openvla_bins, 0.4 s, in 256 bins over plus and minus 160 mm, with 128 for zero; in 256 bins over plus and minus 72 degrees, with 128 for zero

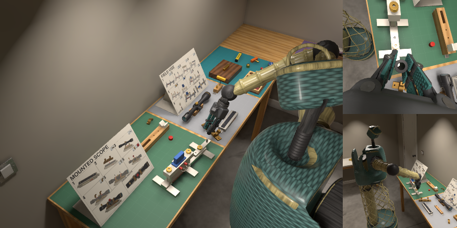R 211 76 1694, -41 82 41, -50 -57 65, 22. Base. Camera 1347, 1 -75 -66

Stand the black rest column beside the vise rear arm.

128 143 141 128 128 128 0 128 128 128
